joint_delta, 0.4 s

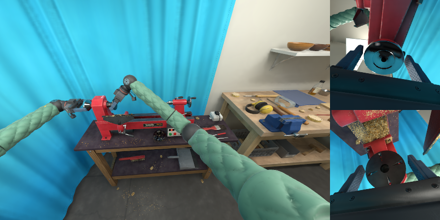R joints 60 -2 -47 77 72 -86 -24, 821 297 282, -12 64 -76, -98 3 17, 98. L joints 53 59 -52 71 -18 86 87, 826 471 287, -4 -100 1, 100 -4 0, 94. Torso joints 704. Base. Head -5 36. Camera 152 0 718, 80 -7 -60, -9 -100 1

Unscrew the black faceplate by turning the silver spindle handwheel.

R500500500499500499500462 L501501499501498500501463 B500500500
